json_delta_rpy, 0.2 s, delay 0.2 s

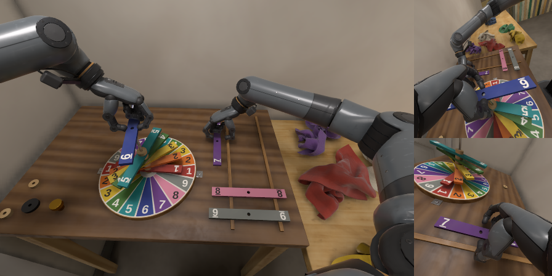R 583 -168 19, -26 9 -96, 45 89 -4, 23, tips 17 19 108, 26 74 109, 6 44 75, -13 41 67. L 503 92 198, -26 4 -96, -13 99 7, 12, tips 17 -26 108, 26 -64 110, 6 -45 63, -14 -43 56. Base. Camera 129 -18 525, 67 -15 -73, -22 -98 0

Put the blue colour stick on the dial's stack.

{"left": {"position": {"x": 0.2, "y": -0.4, "z": -37.7}, "rotation": {"roll": -0.5, "pitch": 0.1, "yaw": 0.0}, "grip": 0.00}}
